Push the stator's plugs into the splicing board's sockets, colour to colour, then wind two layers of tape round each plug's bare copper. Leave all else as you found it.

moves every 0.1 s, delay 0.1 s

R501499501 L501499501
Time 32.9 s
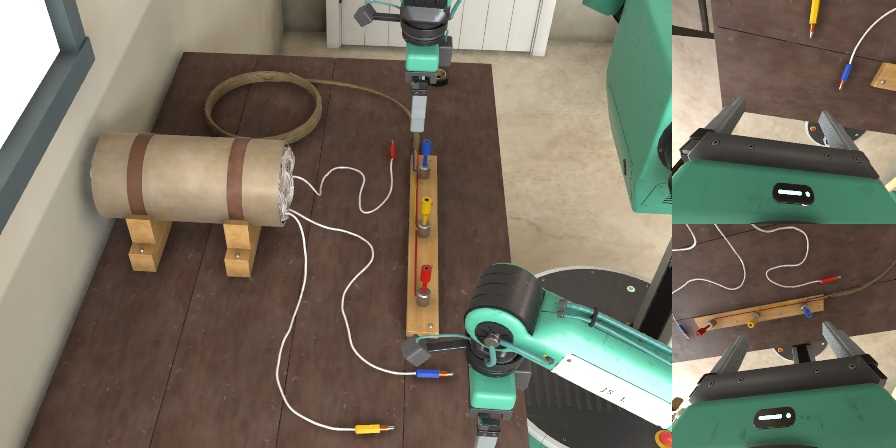C546 R530689498499600500509500600110e551647588 L541717373501600500509500600110e625685343

R501497501 L501497501
R501492501e499494499 L501492501e499492500
R501486501e499487499 L501485501e499485500
R502480501e500481499 L502479501e499479500
R502475501e500479498 L502475501e498479500
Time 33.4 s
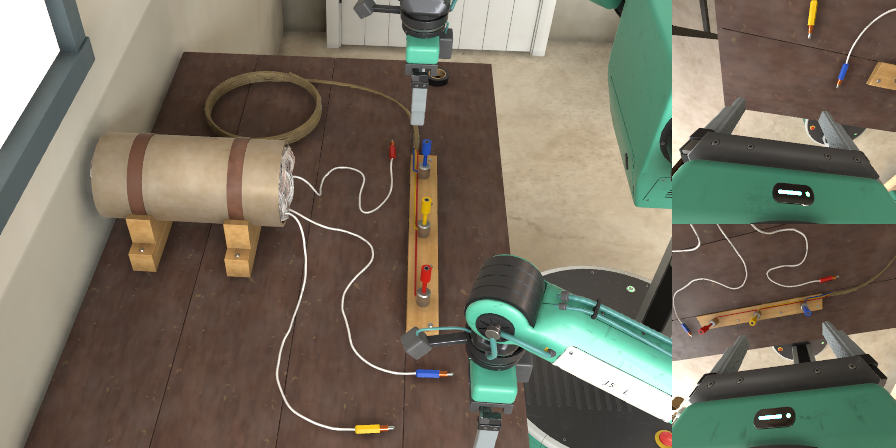C546 R530684498499600500509500600110e551644588 L541712373501600500509500600110e625682343

R501473501e500478498 L501473501e497478500
R501477501e500480499 L500476501e498478500
R501480501e499482499 L501480501e499479500
R501480501e499481499 L501479501e499479500
R501478501e500479499 L501477501e499478500
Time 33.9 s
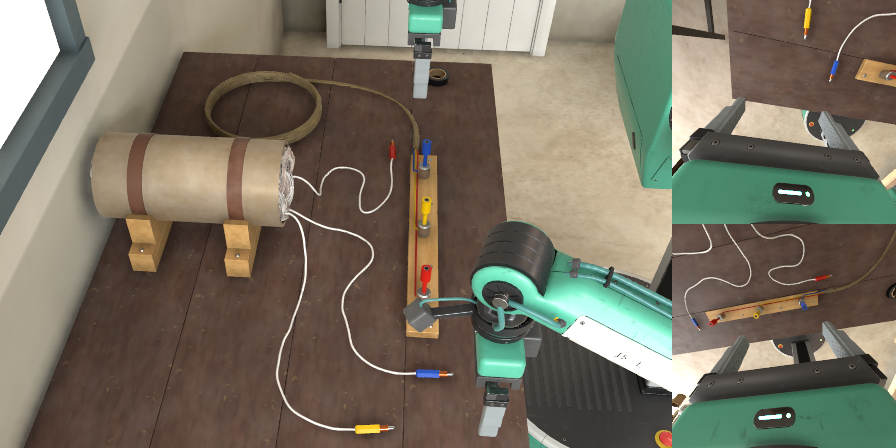C546 R530672498499600500509500600110e551632588 L541700373501600500509500600110e624671343

R501480501e500481499 L501479501e499479500
R501481501e499483499 L501480501e499481500
R501480501e499482499 L501480501e499480500
R502479501e499480499 L501479501e499478500
R502478501e499480499 L502478501e499478500
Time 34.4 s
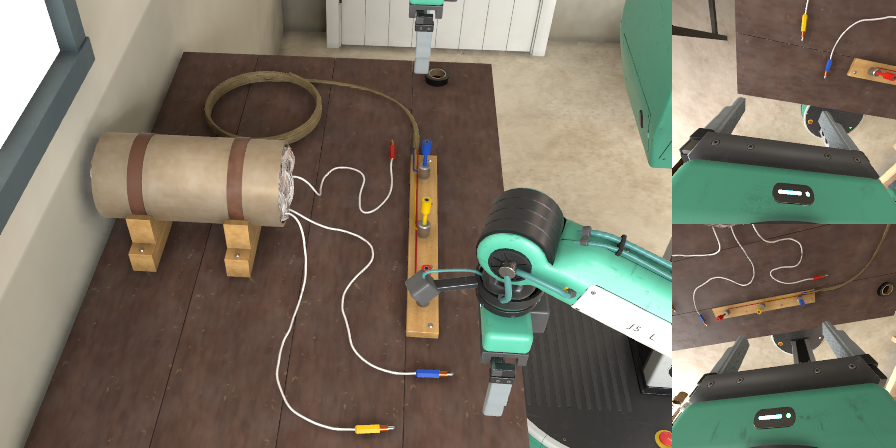C546 R530659498499600500509500600110e551619588 L541687373501600500509500600110e624657343

R501479501e499480499 L501478501e500477500
R501484501e499482499 L501484501e500478500
R501491501e499490499 L501491501e500486500
hold
hold
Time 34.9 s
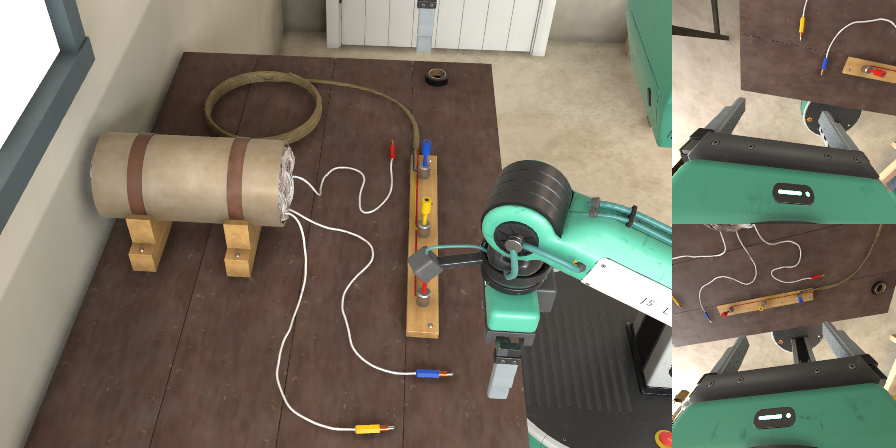C546 R530653498499600500509500600110e551611588 L541681373501600500509500600110e625649343

hold
hold
hold
B497502500
B487507501
B473514501
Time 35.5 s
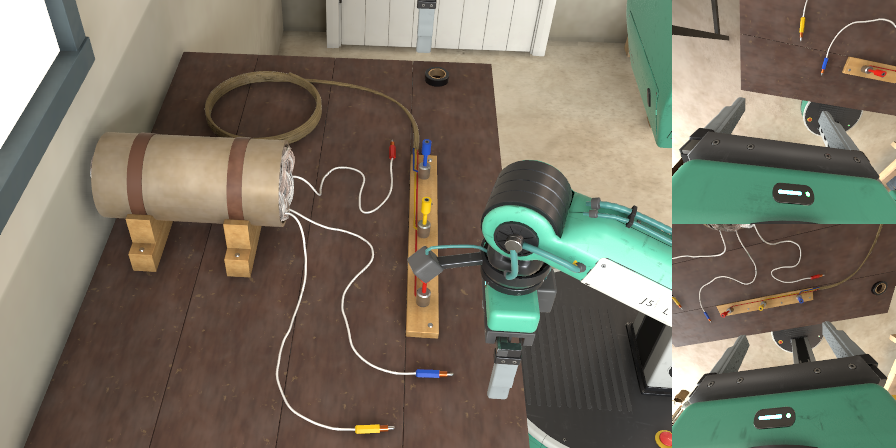C546 R530653498500600500509500600110e553611587 L541681373501600500509500600110e627649342

B462520501
B459522502
B464520502
B475514501
B489506500
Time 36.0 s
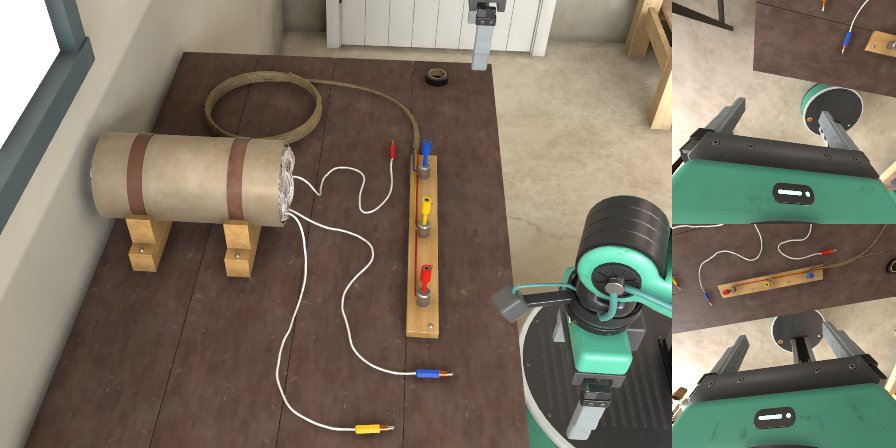C546 R549652484499600500508500600110e569611576 L561680360500600501508499600110e644649331

R495502506
hold
hold
hold
hold
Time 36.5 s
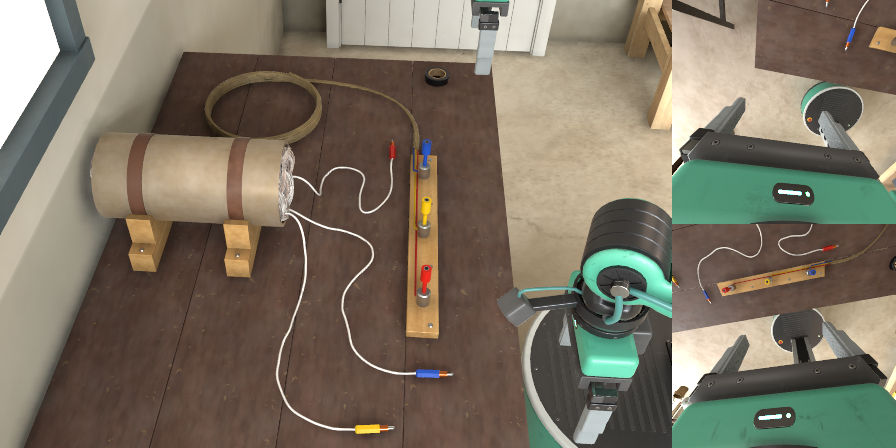C546 R549653484500600500508500600110e571611574 L561681360501600500508500600110e646649329

hold
hold
hold
hold
hold
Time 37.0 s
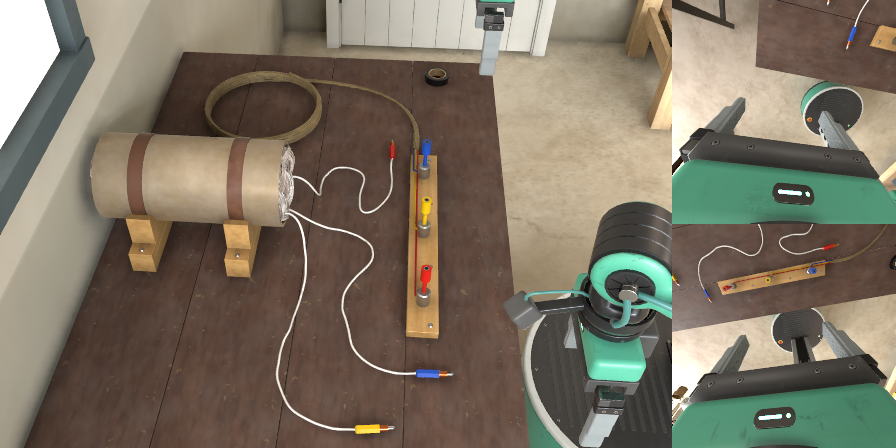C546 R550653484499600500508500600110e571611574 L562681359501600500508500600110e646649329

hold
hold
Re499501497 Le497505500
hold
Le497504501
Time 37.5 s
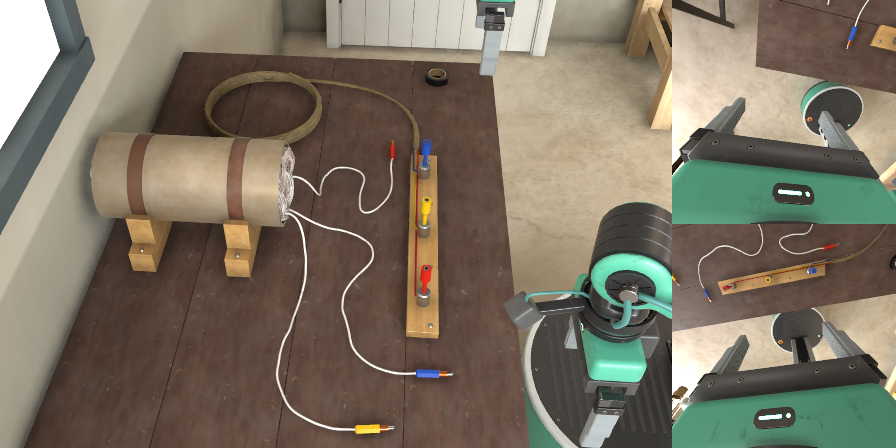C546 R550653484499600500508500600110e571611574 L562681359501600500508500600110e646650329

hold
Le497505501
hold
Le497506501
Le496508501
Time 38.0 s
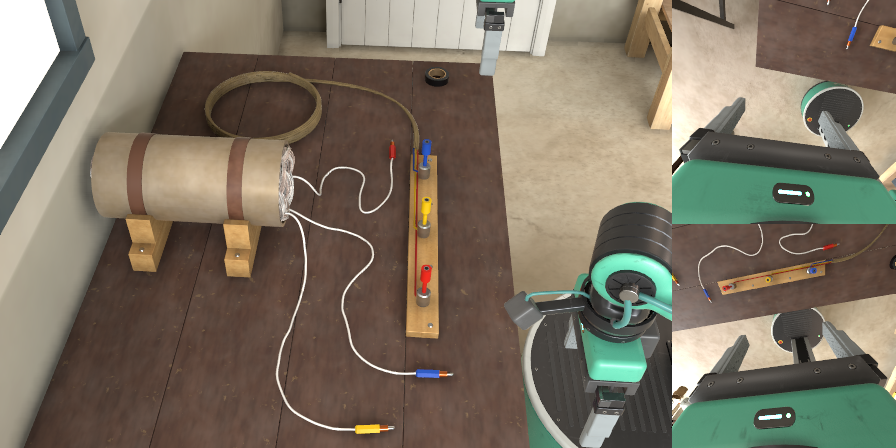C546 R550653484499600500508500600110e571612574 L562681359501600500508500600110e645653330

hold
L502499500e497509501
Le494511502
Le494511502
Le495511502
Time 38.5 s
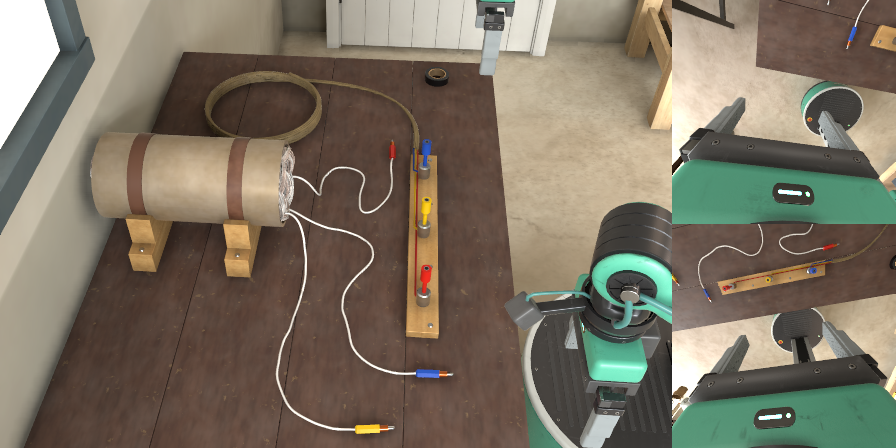C546 R550653484499600500508500600110e571611574 L562680359501600500508500600110e643659330

Le495511502
R502500503 L502500502500500500460
R503502508 L502506504500499500460
R506505516 L502515508500498500460
R510510529 L502529514500496500460
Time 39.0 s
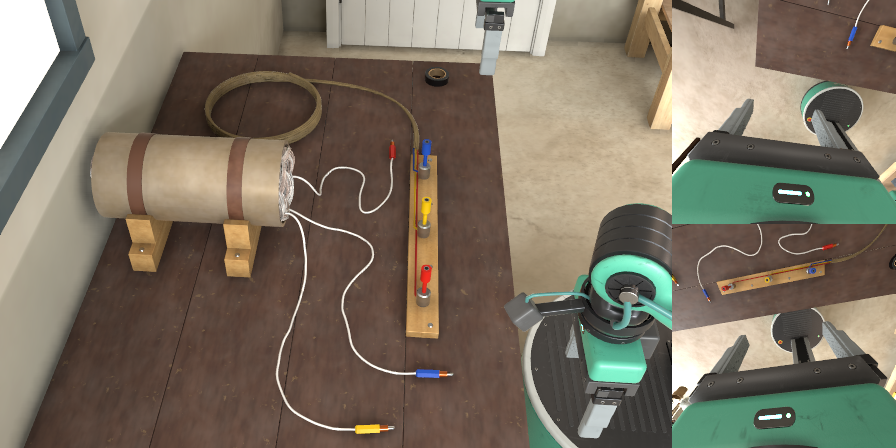C546 R550653485499600500508500600110e571612576 L562682360501600500508499600076e642664331

R512515541 L502539519499494501473
R514518547 L501544524499493501500
R515517547e514512543 L500541527500493500500e501504501
R513514539e514509536 L497525528500493501500e493489498
R510511531e512508528 L495510529500492501500e486477495
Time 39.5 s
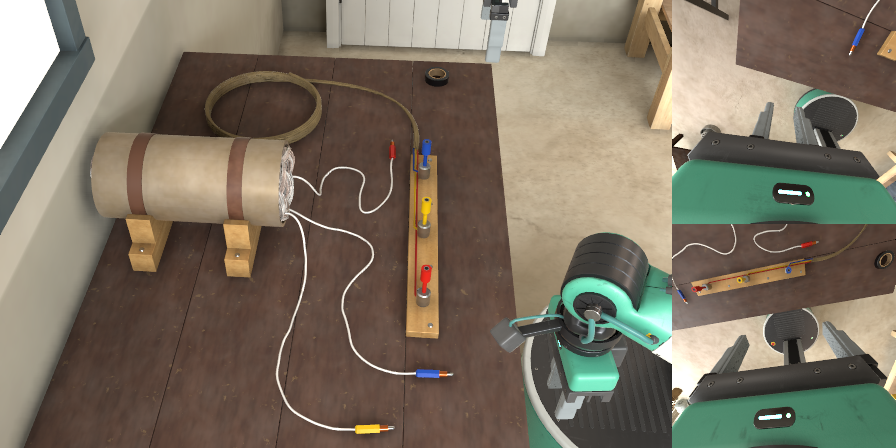C546 R557662506499600500508500600110e577618597 L562703370501600500497500600031e644671333

R509510528 L495504529501492500500e481486499
R509511529 L494501530501491500500e476511506
R510512531 L492498533500491501500e470532513
R510512533 L491497536500491501500e466535517
R511513537500501499500 L490497541500490500500e460534522
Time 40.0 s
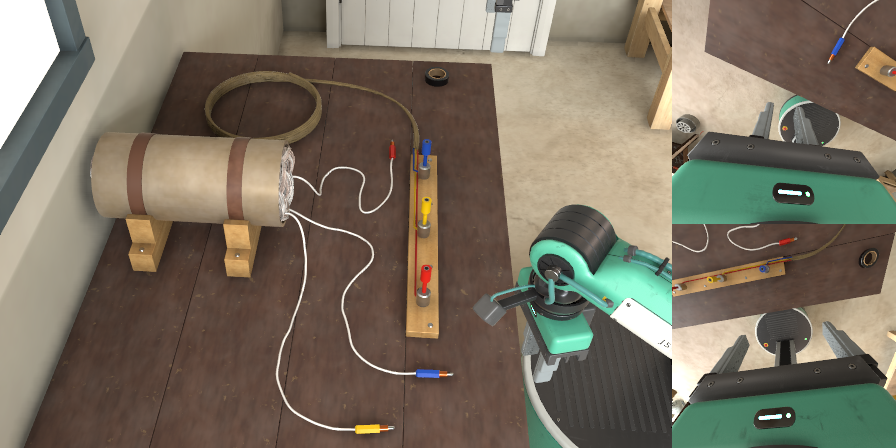C546 R562669522499600500508500600110e585623613 L559706387500600500481500598031e632672335

R513516544 L488497548500488500500
R514518547 L486497553500487500500e449533534
R514517545 L486497554501486500500e451517531
R512513536 L487497554501486500500e453504528
R509508523 L487497553500486500500e454498529
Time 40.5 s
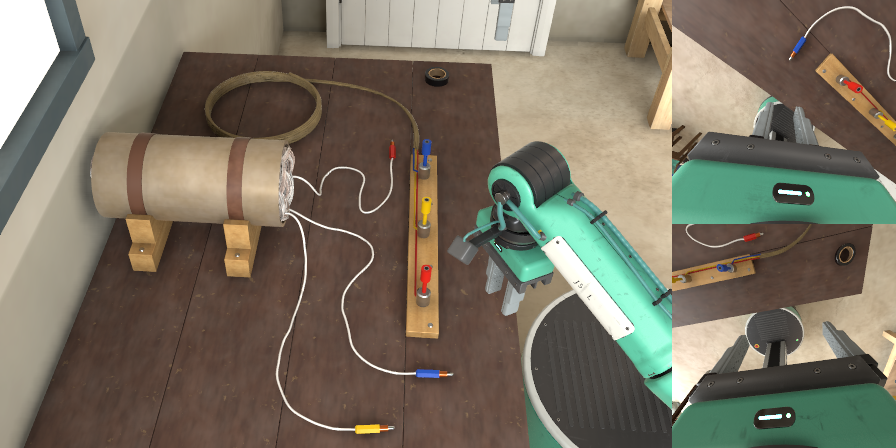C546 R569678548500600500509500600110e606632635 L551705417500600500456500590031e603687353

R505504512 L486497552500486501500e456497532
L486497552501486501500e459498534
R501500500 L486497553501486500500e461499536
L486497552501486500500e463498540
L486497553501486501500e466498542
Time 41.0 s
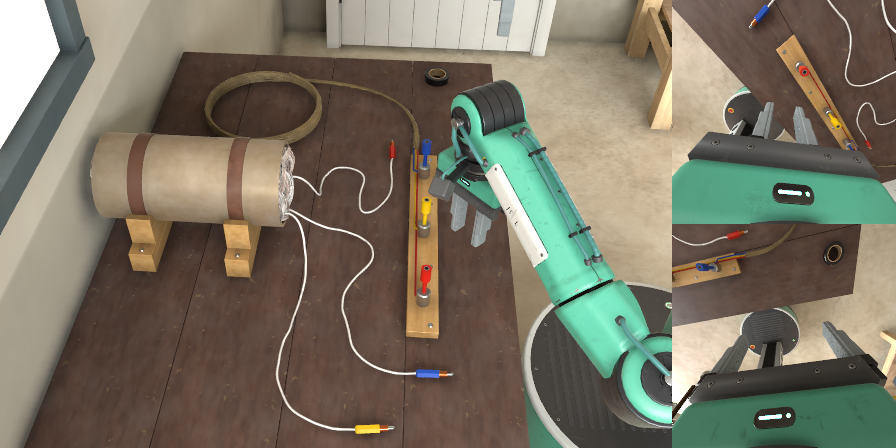C546 R570680552500600500509500600110e609633637 L544704443500600499436501577031e584686369

L487497553501486501500e469498544
R501499500 L487499553500487500500e471491542
L487502552500487500500e472479537
L488505552501487501500e474472533
L488509551501488501500e477472532
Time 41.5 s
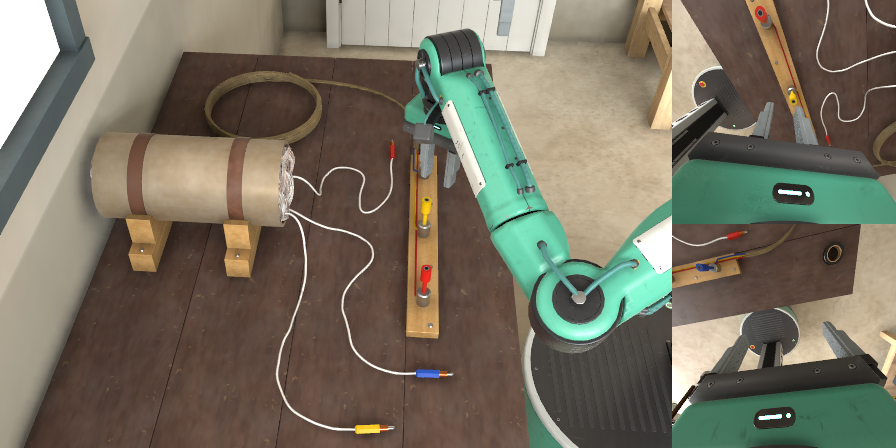C546 R570680552500600500509500600110e609633637 L536704473501600499418501557031e567681392

L488512551501488500500e479474537
L488512551501488500500e484486543
L488512551501488501500e490500548
L489513551501488501500e494505550
L489514550501487500500e496504552
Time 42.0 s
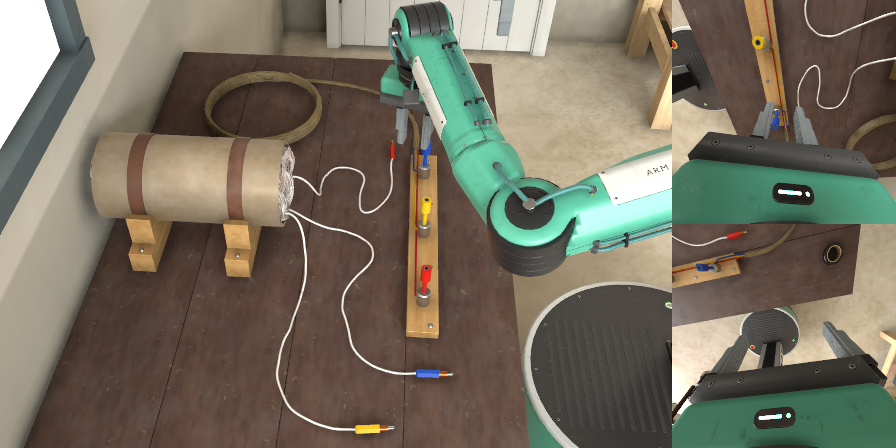C546 R570680552500600500509500600110e609633637 L529710502500600499407501537031e557671415

L488515550501487500500e499504552
L490521545501487501500e503507548
L492529537501487501500e506511541
L494528525501490501500e508515531
L496521514501493500500e508515520
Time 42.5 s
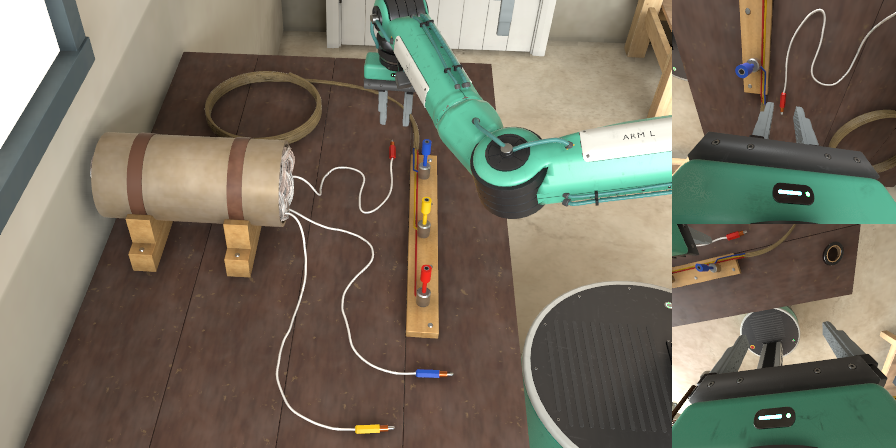C546 R570680553500600500509500600110e609633637 L524721528500600499401501512031e557674441

L499512506501496500500
hold
hold
hold
hold
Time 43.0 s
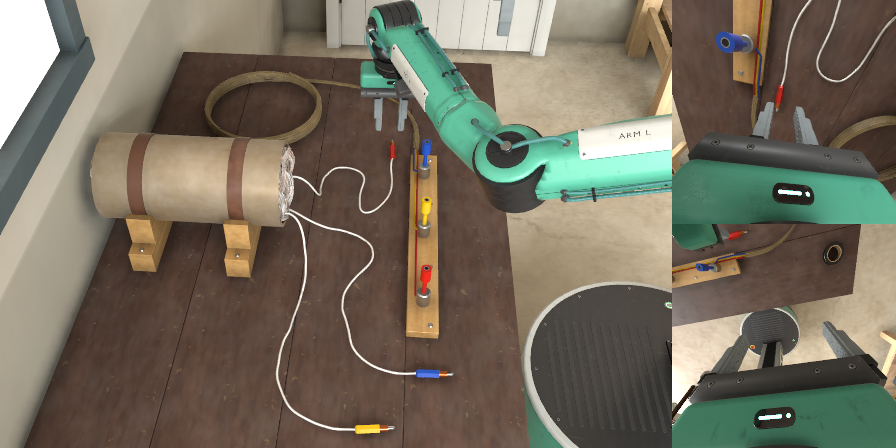C546 R570680553500600500509500600110e609633637 L522728532500600500400500506031e559678447

hold
hold
R502498498 L501499498
hold
L502498498
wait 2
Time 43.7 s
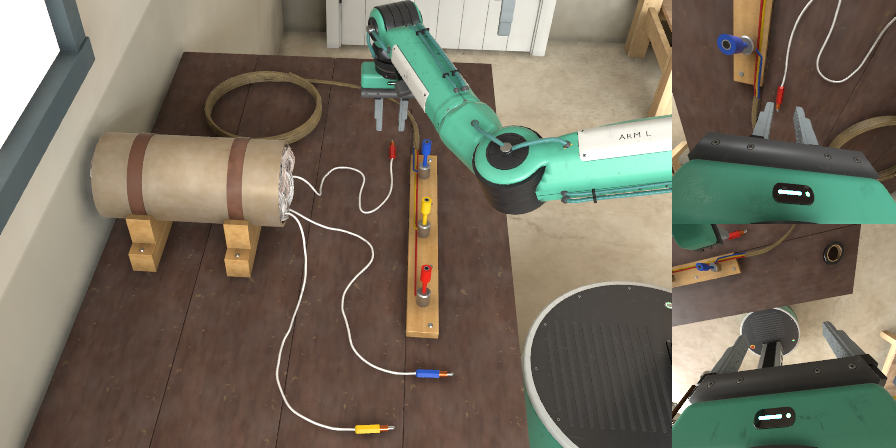C546 R570680552500600500509500600110e608633637 L523727532500600500400500506031e559678446

L501501499
L502510499
L504520500500501500500
L505527500500502500500
L505530499500502501500
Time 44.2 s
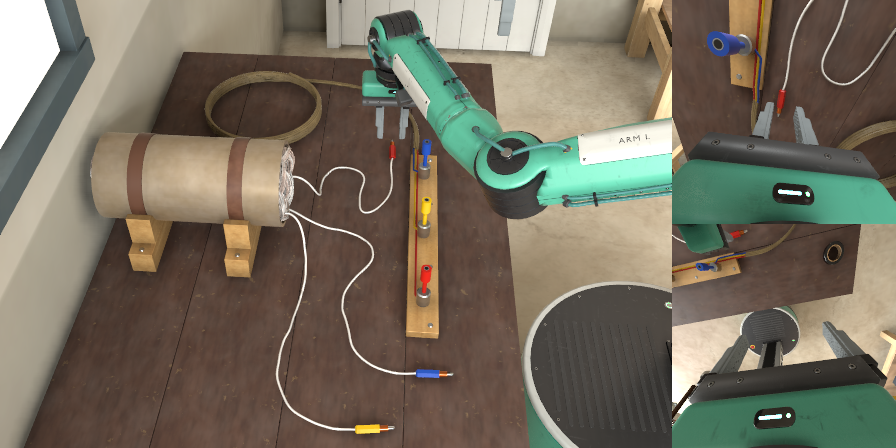C546 R570680552500600500509500600110e608633637 L524734532500600500400500507031e560680446

L503524499
L502516499
L501509499
L501505499
L501502499
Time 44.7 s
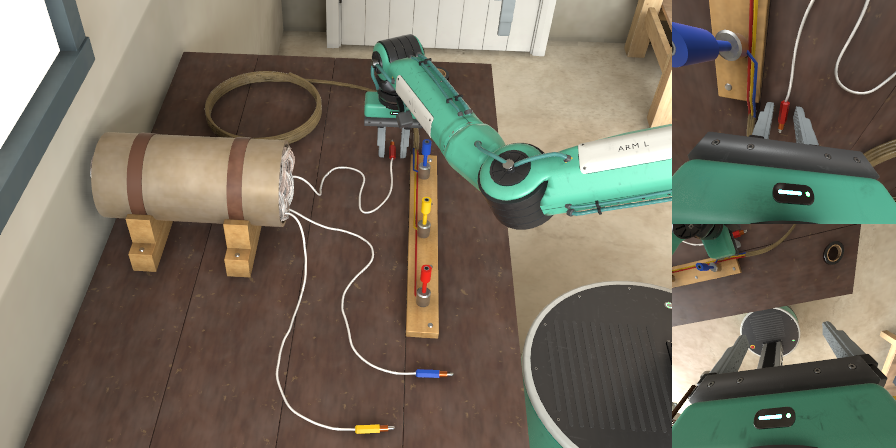C546 R570680552500600500509500600110e608633637 L524744532500600500400500508031e563686447

hold
hold
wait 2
L501501499500500500470
hold
hold
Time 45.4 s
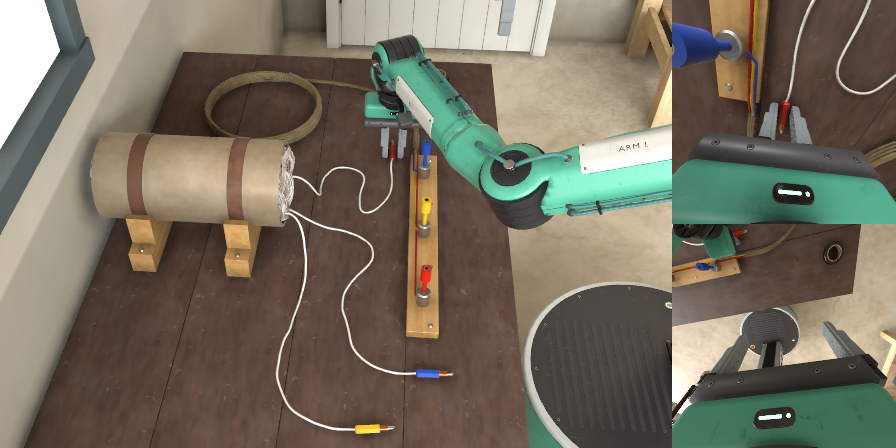C546 R571680552500600500509500600110e608633637 L525744532500600500400500508012e563686447

hold
L500497499500500501500
L500490499499501502500e496491500
L500478495498504504500
L500464489497507507500
L500459481495510510500
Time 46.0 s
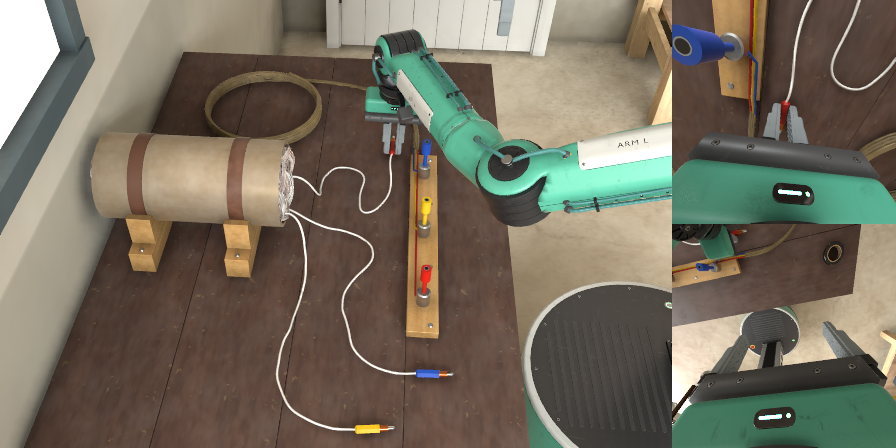C546 R570680552500600500509500600110e608633637 L524740531497600498401497511011e561683446

L501460474494511512500
L501463470494511512500
L500464469493512512500e492477472
L500463470493512512500e493475473
L500463470493512512500e495475471
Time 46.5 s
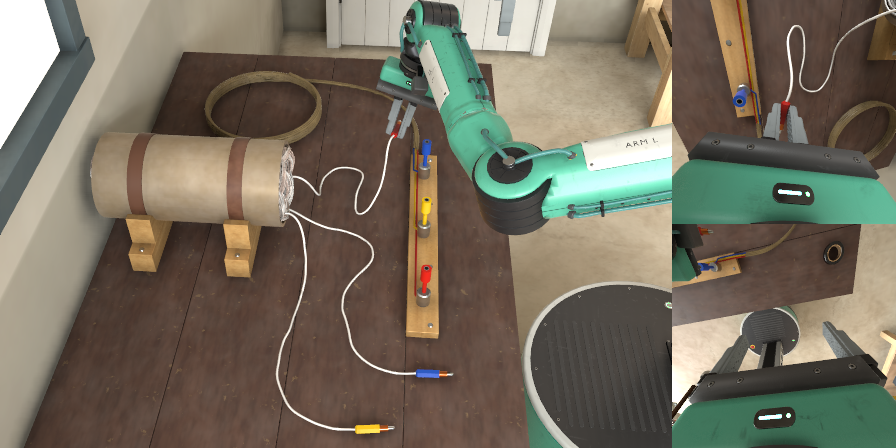C546 R570680552500600500509500600110e608633637 L524717516471595491409476535011e555669428

L501464470494512512500e496474473
L501466470494511512500
L500473470493511512500
L500483471493511512500
L501491471494512512500
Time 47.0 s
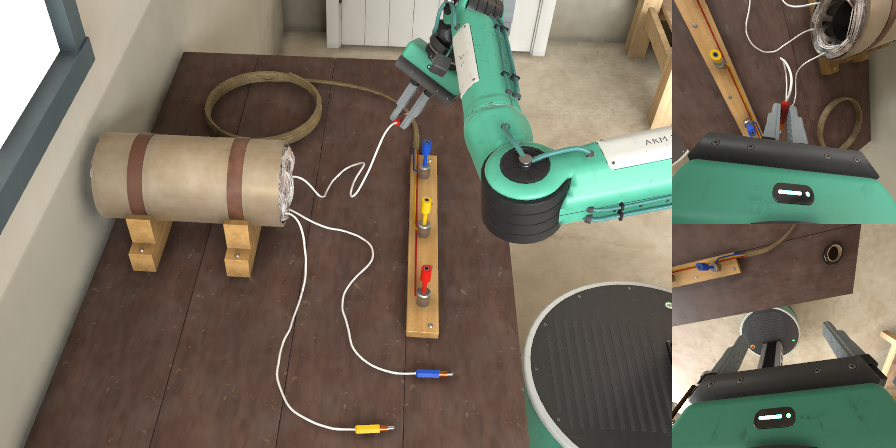C546 R570680552500600500509500600110e609633637 L523701502450586489425463555011e554659415

L501494471494512512500e507491466
L501496470494511512500e508489467
L501497471494511512500
L501497471493512512500
L501497471493511512500
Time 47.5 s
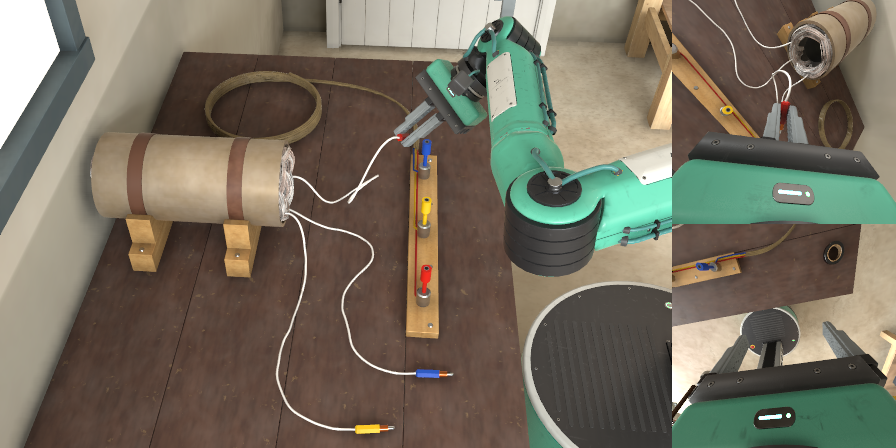C546 R570680552500600500509500600110e609633637 L523698485427569495453455576011e560653392

L501497472494511513500e516495465
L501497472494512513500e518493465
L502497472494512512500
L502497472494512512500
R501498499 L502496473494511512500
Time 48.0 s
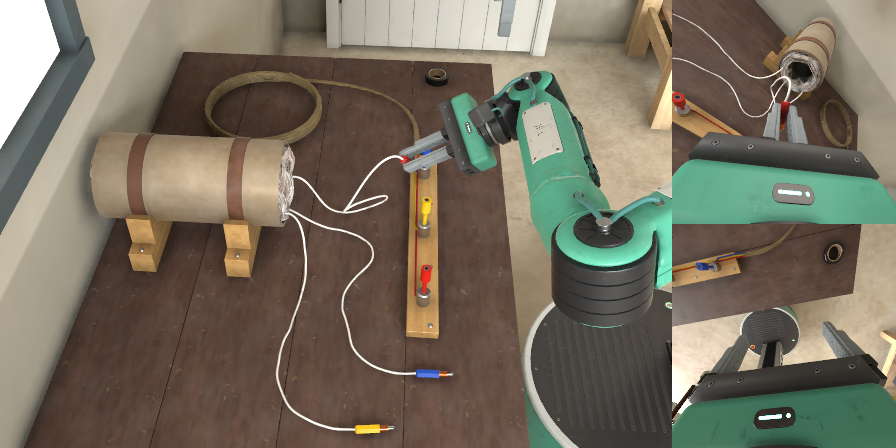C546 R570680552500600500509500600110e609633637 L523696469413549507483457589011e570651372

L503497473494511513500e528497465
L502497473494512513500
L503497473493512512500
L503498473493512512500
L503497474494512513500
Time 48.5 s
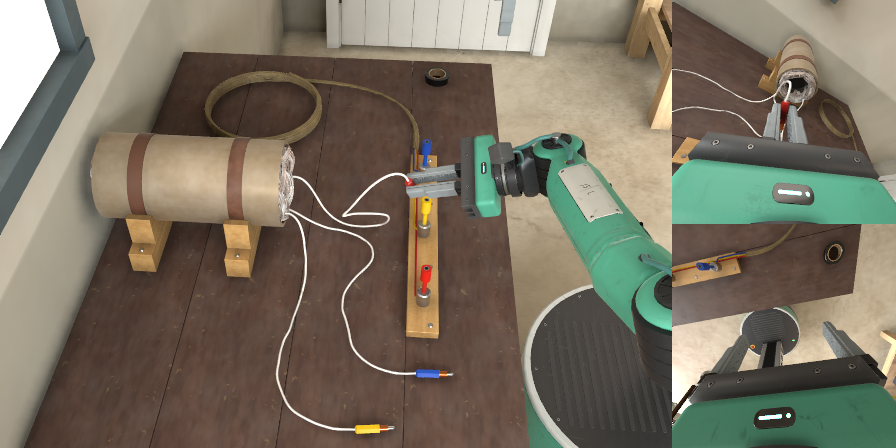C546 R571680552500600500509500600110e609633637 L524695454407530523513468594011e589651352

L504497473494511513500e540500472
L504497473494511512500
L504499476494512512500
L505503480494512513500
L507509487494512513500
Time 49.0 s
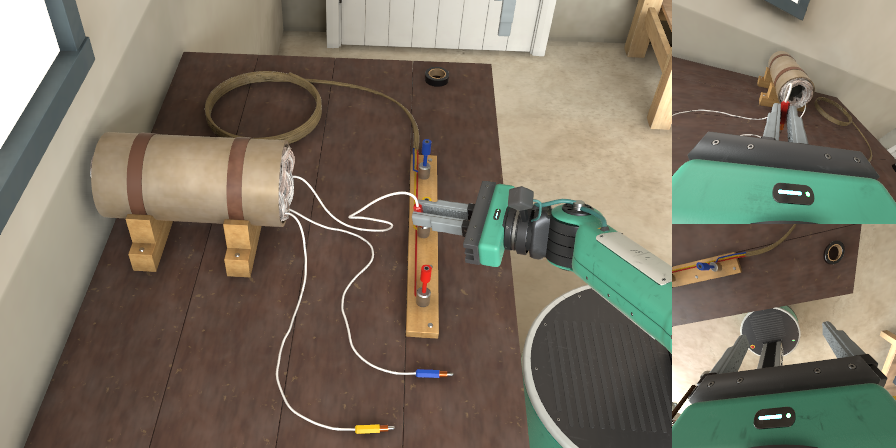C546 R571680552500600500509500600110e609633637 L526695441409513540537482591011e607651340

L508517495494511512500
L507520500495509509500
L505517502497506506500
L504511502499503503500
L502507501
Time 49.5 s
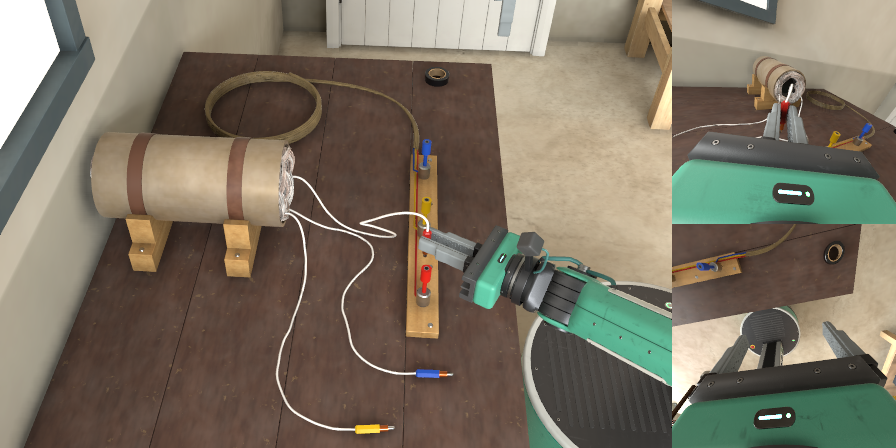C546 R570680552500600500509500600110e608633637 L529703438416501555555499584011e614655337

L501503500
hold
hold
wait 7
L501499501
L501499502
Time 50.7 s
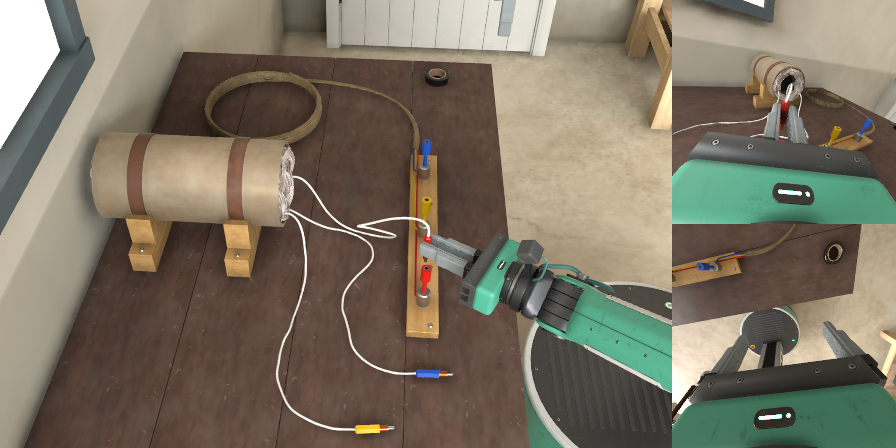C546 R570680552500600500509500600110e608633637 L529706438417500555555499583011e613656338

hold
hold
hold
L503500501e496499502
L505502503e496499501
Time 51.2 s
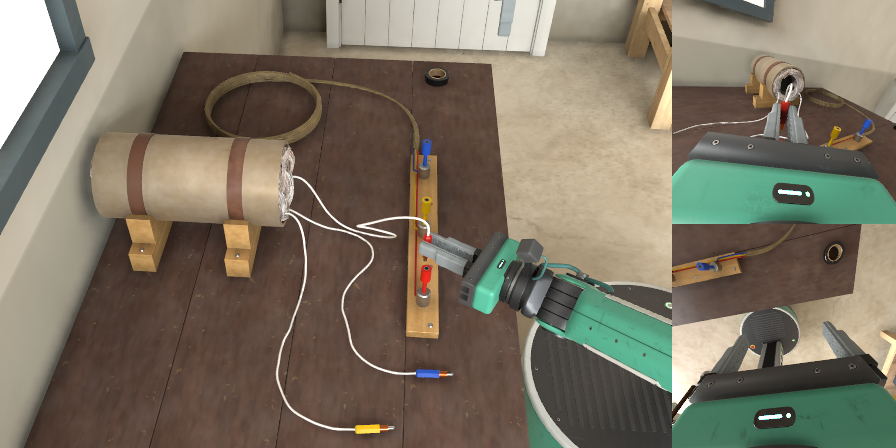C546 R571680552500600500509500600110e608633637 L529706438417500555555499583011e612656338

L504506504e493502503
L504509503
L502508502
L501506500
L501505500
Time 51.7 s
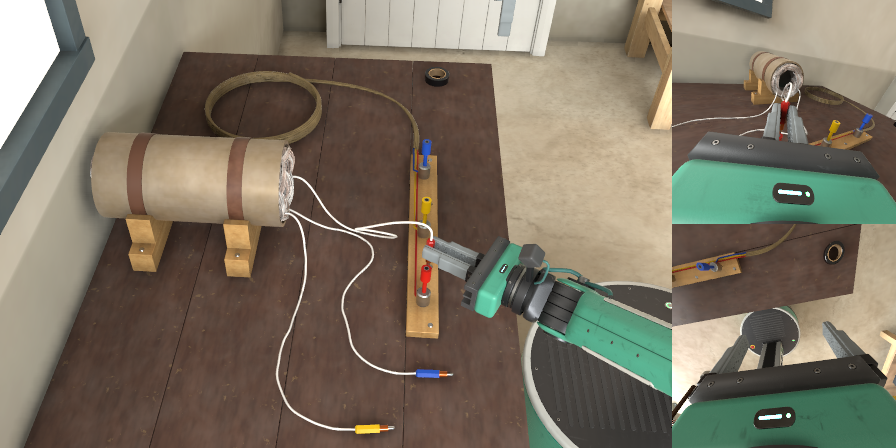C546 R570680552500600500509500600110e608633637 L530710439417500555555499583011e610657339

L502505500
L501505500
L501505500
hold
hold
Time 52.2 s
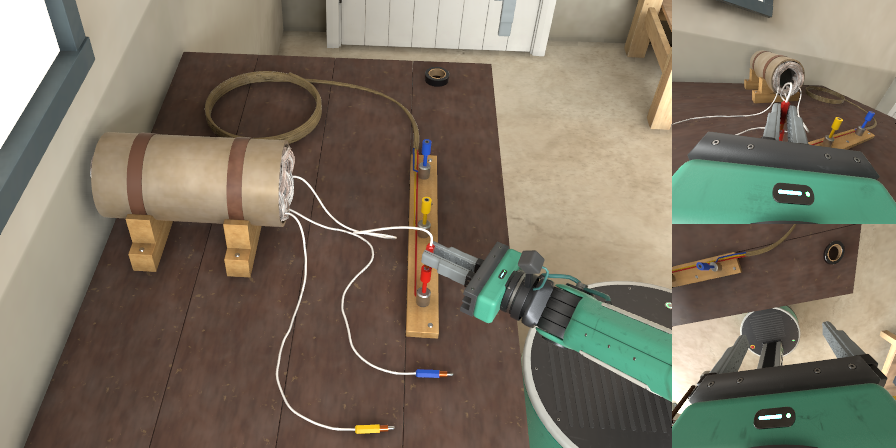C546 R571680552500600500509500600110e608633637 L530712439417499555555500583011e609659340

hold
L501505501
L501508501
L501510501
L501512501
L501512501
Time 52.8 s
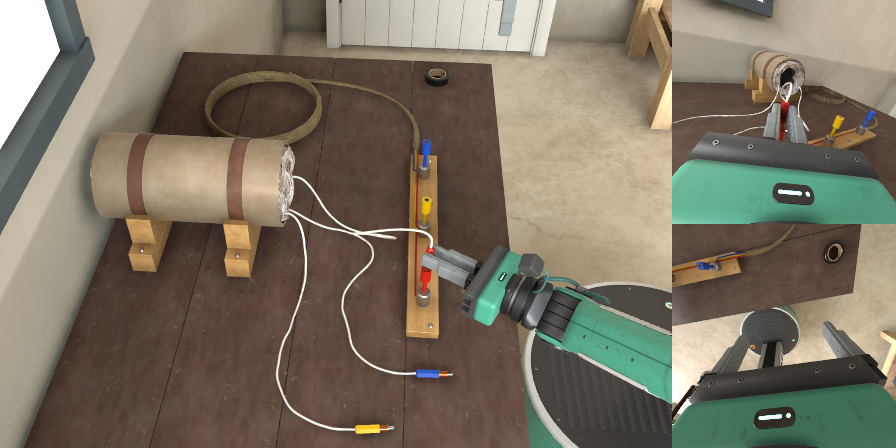C546 R571680552500600500509500600110e608633637 L530713439417498555555500583011e608660341

L501511501
hold
L501509501
L501506501
L501502501
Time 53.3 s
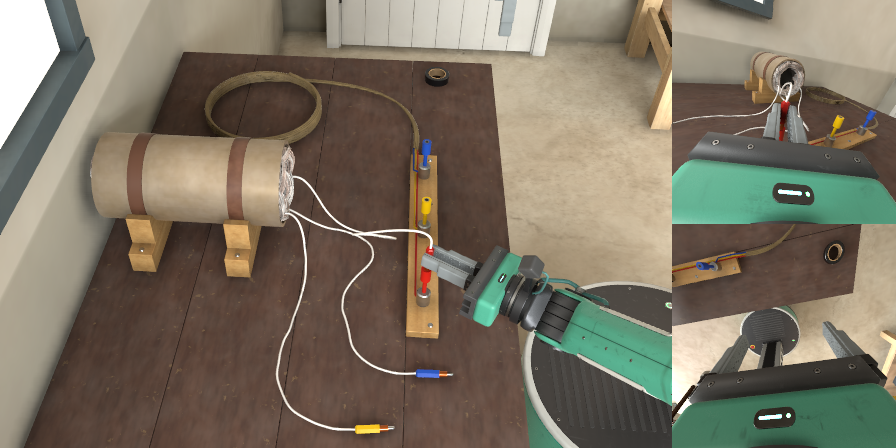C546 R571680552500600500509500600110e608633637 L530713439417497555555500584011e608660341

L501499501
L502497501
L502496501
hold
hold
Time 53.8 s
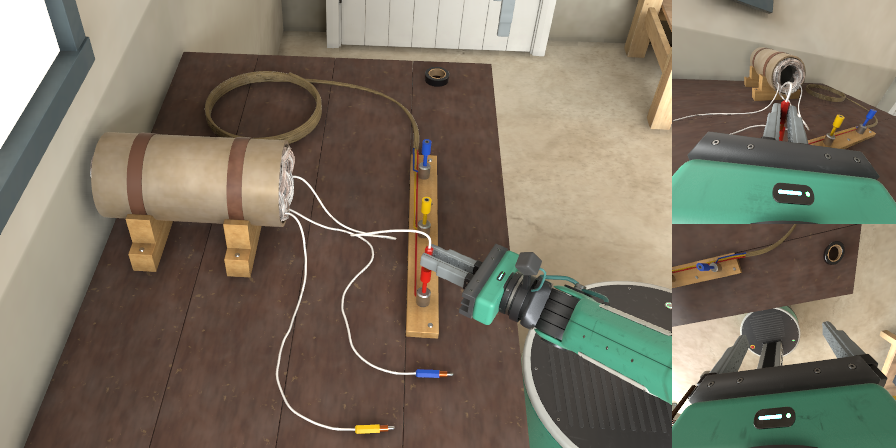C546 R570680552500600500509500600110e608633637 L530713439417501555555499583011e609659340

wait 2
L502496501500500501519
hold
L502498500
hold
L503500498
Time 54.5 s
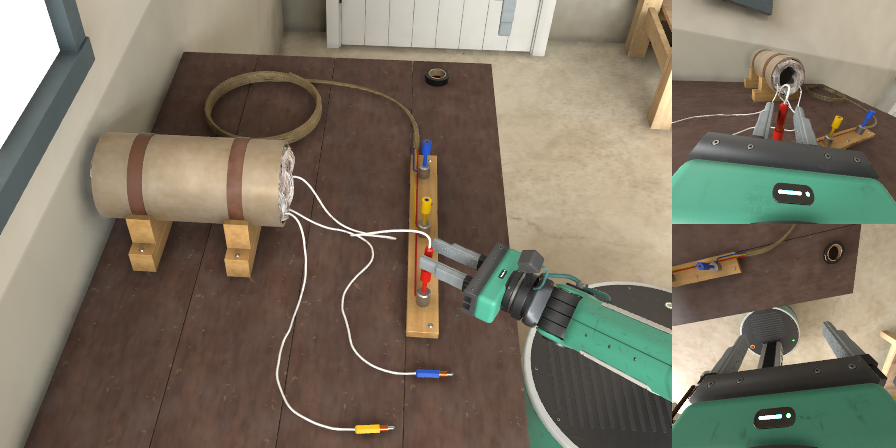C546 R571680552500600500509500600110e608633637 L531713439417500555555500583030e609659340

L510499495
L517498489499500498500
L522497482498499494500
L518498481497497490500
L505501486496495486500
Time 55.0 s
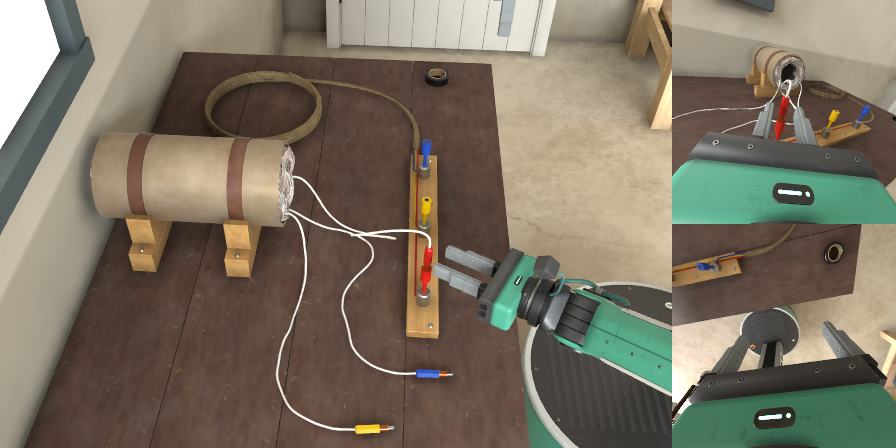C546 R571680552500600500509500600110e608633637 L538712433416507554554498584030e621655335

L496503491495495484500e507487496
L494503493494496483500
L494502492494496483500
L496502492495495483500
L497502492495495483500
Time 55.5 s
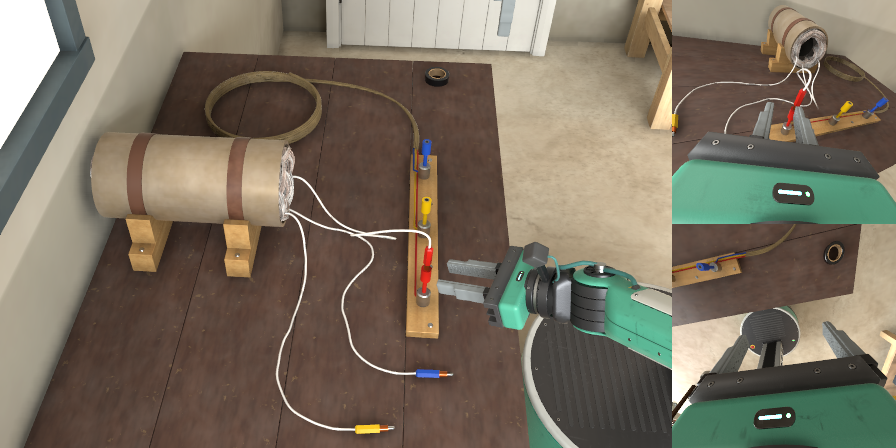C546 R570680552500600500509500600110e608633637 L535714428419537544545492589030e624649333

L497503492495495482500e494491501
L496503491495495482500e492494502
L497503492495495482500
L498503492494495483500
L498502492494495483500
